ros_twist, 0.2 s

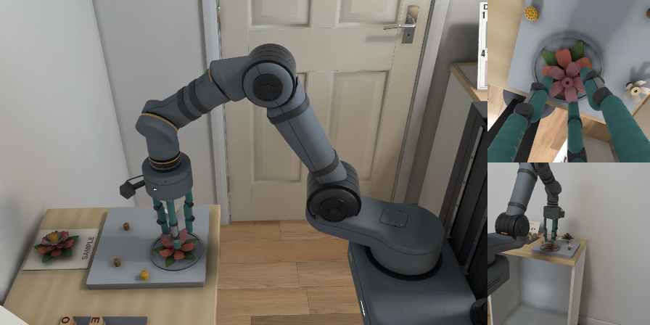R 538 -110 72, -1 0 -100, 91 -42 -1, 47. Base. Camera 375 697 871, 1 -80 -60, -100 1 -2

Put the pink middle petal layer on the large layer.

twist: {linear: {x: -0.002, y: -0.004, z: -0.028}, angular: {x: 0.00, y: 0.00, z: 0.00}}
gripper: {position: 0.042}
cmd_vel: {linear: {x: 0.000, y: 0.000}, angular: {z: 0.00}}
